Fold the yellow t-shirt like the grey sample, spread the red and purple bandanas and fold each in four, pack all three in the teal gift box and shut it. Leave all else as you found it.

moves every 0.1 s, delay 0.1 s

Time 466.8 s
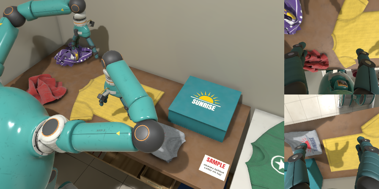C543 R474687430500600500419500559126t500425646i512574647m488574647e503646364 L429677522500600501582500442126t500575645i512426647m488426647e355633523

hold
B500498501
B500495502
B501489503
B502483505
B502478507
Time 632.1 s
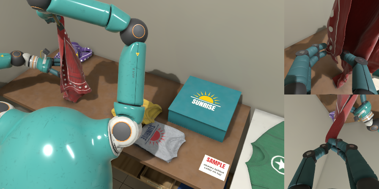C543 R420609478488560579416536460000t500494645i512499645m488505648e492607440 L414686493595532505505500400023t500520646i512480647m488480646e300658444

Lt500494500i500506500m500505500
Lt500494500i500506500m500505500
Lt500494500i500506500m500505500
Lt500494500i500506500m500505500
Lt500494500i500506500m500505500
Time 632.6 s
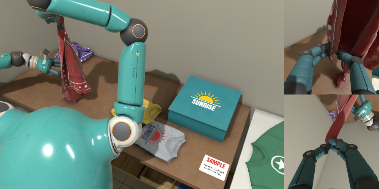C543 R420609478488560579416536460000t500494645i512499645m488505648e492607440 L414686493595532505505500400006t500511646i512489647m488487647e300658444

Lt500494500i500506499m500505500
Lt500494500i500507499m500505500
Li500507499m500505500
Lt500497499m500506500
Li500504498m500507499
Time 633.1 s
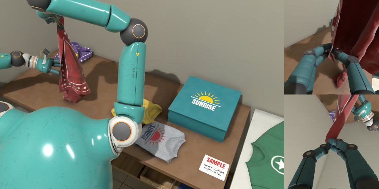C543 R420609478488560579416536460000t500494645i512499645m488505648e492607440 L414686493595532505505500400000t500506647i512494648m488492647e300658444

Lt500493497i500506497m500504498
Lt500488495i500509496m500507496
Lt500483492i500513494m500510494
Lt500482491i500514493m500512494
hold
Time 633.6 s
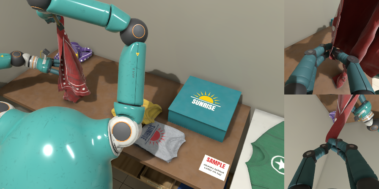C543 R420609478488560579416536460000t500494645i512499645m488505648e492607440 L414686493595532505505500400000t500505647i512495648m488494647e300658444

Li500514494
hold
hold
hold
hold
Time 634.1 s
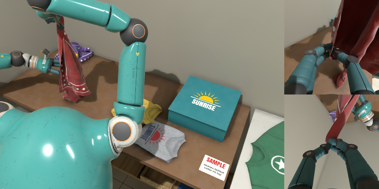C543 R420609478488560579416536460000t500494645i512499645m488505648e492607440 L414686493595532505505500400000t500505647i512495648m488494647e300658444

R500500499 L498499500500500501500
R501500498499500501500 L496498500501500501500
R502501496 L495498499502499502500
R502501496499501501500 L495497499
R503501495499501502500 L493496499502499502500
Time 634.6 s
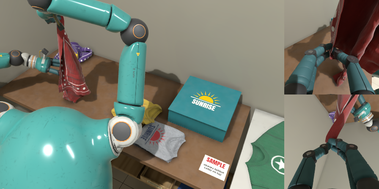C543 R420609477488561578416535459000t500494645i512499645m488505648e492607440 L412686493594533506506502400000t500505647i512495648m488494647e299657443

R503502494 L491496499502498503500
R503502494499501502500 L491495498502498503500
R503502493 L491494498503498503500
R504503492498500502500 L489494498503498504500
R505503491498501502500 L488493498503497504500
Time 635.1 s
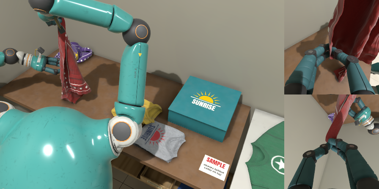C543 R422610474487562578414532460000t500494645i512499645m488505648e494607440 L408683493592538511509506401000t500505647i512495648m488494647e297655438

R505503491498501502500 L488492498503497504500
R505503490498501503500 L487491497504498505500
R505504490498501503500 L487491497504498505500
R505504490498501503500 L487490497504497505500
R505504490498501503500 L486488497504497506500
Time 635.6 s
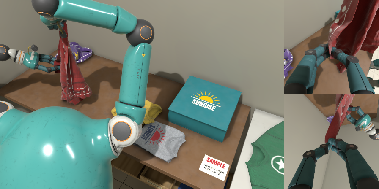C543 R424612468485564576412526461000t500494645i512499645m488505648e497608440 L401679491588545518513514402000t500505647i512495648m488495647e295652429

R506504489498501503500 L486488496504497506500
R506505488498501503500 L486488495505496506500m500511495
R506505488498501503500 L487487495505496506500e497499484
R505505488497501503500 L487485495505497506500e497501486
R506505488497502503500 L488485494505497506500e498500487
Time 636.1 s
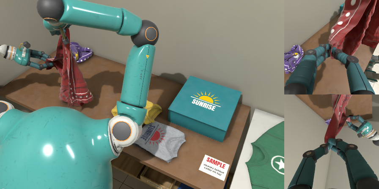C543 R427615462482565574410519461000t500494645i512499645m488505648e501608439 L393672489581552528518524405000t500505647i512495648m488495647e293650420

R506505488497502503500 L488485494504497507500
R506505488497501503500 L489484494504498508500
R506506488497501503500 L489483494504499508500
R506506489497501503500 L489482493504500509500
R505506489497501502500 L489481493505500509500
